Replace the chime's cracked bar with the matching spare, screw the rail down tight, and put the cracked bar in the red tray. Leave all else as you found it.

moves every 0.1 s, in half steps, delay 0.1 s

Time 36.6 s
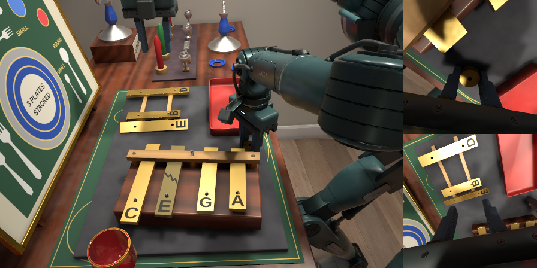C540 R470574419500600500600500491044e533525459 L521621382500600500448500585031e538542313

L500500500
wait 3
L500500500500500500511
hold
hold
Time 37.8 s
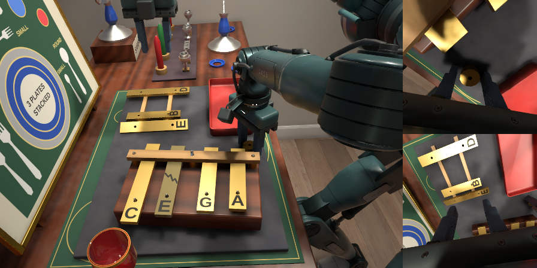C540 R470574419500600500600500491044e533525459 L521620382499600500448500585042e538541313

L494426497500512500500
L484414489500522500500
L467418480499532498500
L447436469499538498500e505482481
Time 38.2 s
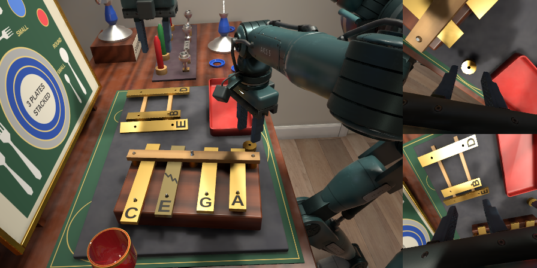C540 R470574419500600500600500491044e533525459 L519606381499600500456500590042e539535310

L429458458499540498500e502496480
L417480449498542501500e499510482
L412496445498542501500e495522487
L414504449500538500500e492526495
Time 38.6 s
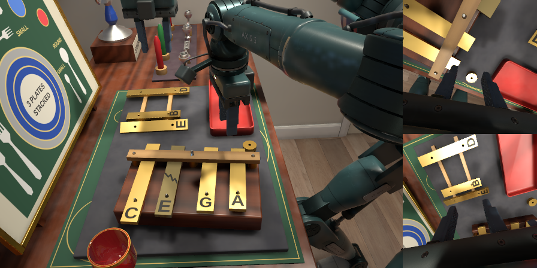C540 R470574419500600500600500491044e533525459 L506596373500600500483500598042e540534306

L426508458500532500500e494522501
L449510469498524501500
L471508482498516501500
L487506494
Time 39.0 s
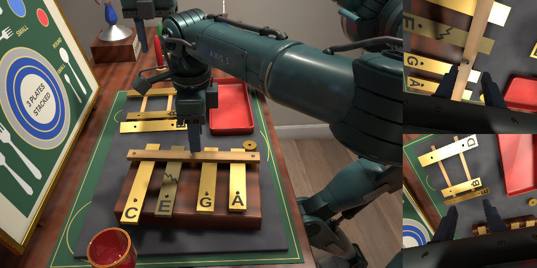C540 R469574419500600500600500491044e533525459 L490598364500600500507500600042e538539306

hold
L500500500
hold
L500502500
L500510500
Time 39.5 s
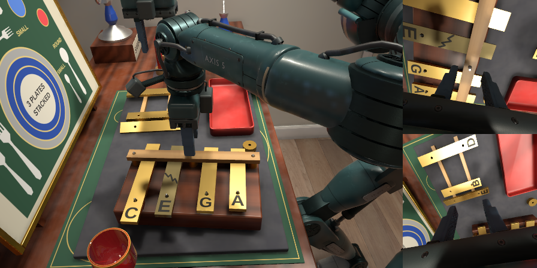C540 R470574419500600500600500491044e533525459 L489598363500600500509500600042e538540306

L500520500
L500530500500502500500
L500536500
L500534500
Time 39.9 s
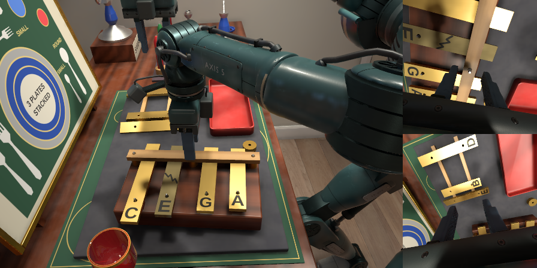C540 R470574419500600500600500491044e533525459 L489602363500600500509500600042e538542306

L500528500
L500516500
L500508500
hold
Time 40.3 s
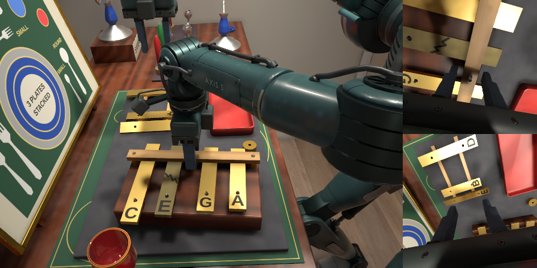C540 R470574419500600500600500491044e533525459 L489608363500600500510500600042e537545306

L500502500500500500460
L500500500500500500460
L500500500500500500460
hold
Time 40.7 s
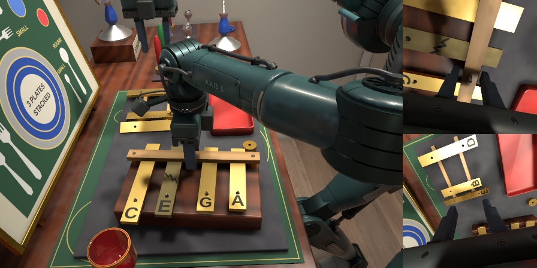C540 R470574419500600500600500491044e533525459 L489608363500600500510500600028e537545306

hold
hold
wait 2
L500492500
L500484500
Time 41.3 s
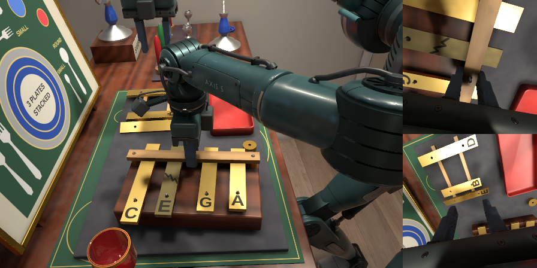C540 R470574419500600500600500491044e533525459 L489608363500600500510500600023e537545306

L500466500
R501500497 L501450497e508468498
R503500485 L507426491
R504500467 L513410483
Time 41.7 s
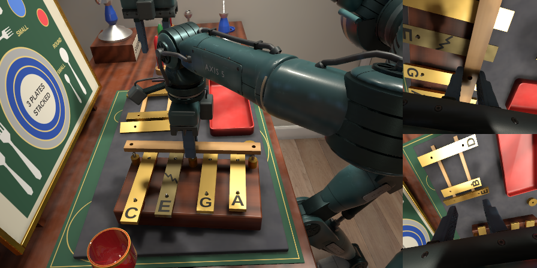C540 R470574419500600500600500491044e533525459 L489600363500600500510500600023e538541306

R510502438 L523404468
R513504411 L533408453
R515506391 L543424435e531452423
R516510386 L553444420e536460411
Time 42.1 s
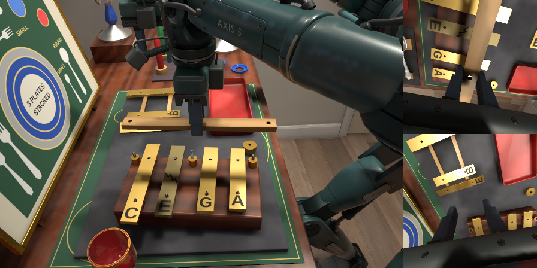C540 R472575405500600500600500491044e530524453 L495581356499600500510500600023e541532299

R516514386 L558464410e542474401
R516516386 L562480405e547488395
R515522387 L566492403e555496396
R516530389 L566498403e559504400
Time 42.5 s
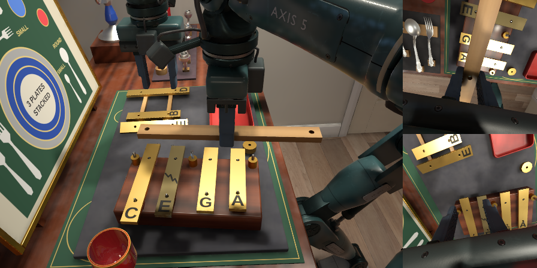C540 R475578381500600500600500491044e526523438 L507574337499600500510500599023e550525279

R514544394 L562500405e563510407
R512554402 L558502413e563512419
R511568419 L544504432
R507574438 L528502458
